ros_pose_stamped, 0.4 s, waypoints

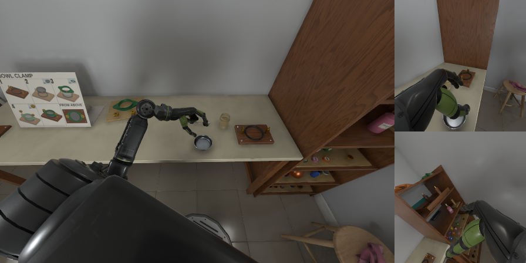R 206 -455 430, 80 47 -37, 53 -85 6, 96, tips 15 -12 123, 21 106 124, 4 106 125, -13 107 122, -28 104 102. L 418 193 184, -2 -67 -74, -91 32 -27, 50, tips 15 -15 124, 23 -79 125, 6 -79 125, -10 -40 66, -21 -39 60. Base. Head 27 51. Camera 87 34 616, 56 29 -77, 46 -89 0
right_pose: {position: {x: 0.2060, y: -0.4549, z: 0.4305}, orientation: {x: -0.790, y: -0.243, z: -0.548, w: 0.129}}
right_gripper: {position: 0.0960}
right_thumb: {thumb_x: 0.0149, thumb_y: -0.0120, thumb_z: 0.1231}
right_index: {index_x: 0.0211, index_y: 0.1056, index_z: 0.1242}
right_middle: {middle_x: 0.0039, middle_y: 0.1063, middle_z: 0.1253}
right_ring: {ring_x: -0.0125, ring_y: 0.1067, ring_z: 0.1216}
right_little: {little_x: -0.0282, little_y: 0.1044, little_z: 0.1022}
left_pose: {position: {x: 0.4177, y: 0.1934, z: 0.1837}, orientation: {x: 0.502, y: -0.786, z: 0.299, w: 0.202}}
left_gripper: {position: 0.0496}
left_thumb: {thumb_x: 0.0148, thumb_y: -0.0145, thumb_z: 0.1242}
left_index: {index_x: 0.0233, index_y: -0.0791, index_z: 0.1254}
left_middle: {middle_x: 0.0061, middle_y: -0.0791, middle_z: 0.1248}
left_ring: {ring_x: -0.0099, ring_y: -0.0402, ring_z: 0.0663}
left_little: {little_x: -0.0214, little_y: -0.0393, little_z: 0.0597}
base: {forward: 0.0000, left: 0.0000, turn_left: 0.000}
head: {pan: 0.475, tilt: 0.887}

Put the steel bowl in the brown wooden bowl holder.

right_pose: {position: {x: 0.2061, y: -0.4549, z: 0.4303}, orientation: {x: -0.791, y: -0.243, z: -0.547, w: 0.129}}
left_pose: {position: {x: 0.4246, y: 0.2286, z: 0.0575}, orientation: {x: 0.546, y: -0.791, z: 0.254, w: 0.104}}
left_gripper: {position: 0.0498}
left_thumb: {thumb_x: 0.0146, thumb_y: -0.0143, thumb_z: 0.1242}
left_index: {index_x: 0.0233, index_y: -0.0794, index_z: 0.1250}
left_middle: {middle_x: 0.0060, middle_y: -0.0793, middle_z: 0.1249}
left_little: {little_x: -0.0209, little_y: -0.0393, little_z: 0.0592}
base: {forward: -0.0001, left: -0.0001, turn_left: 0.000}
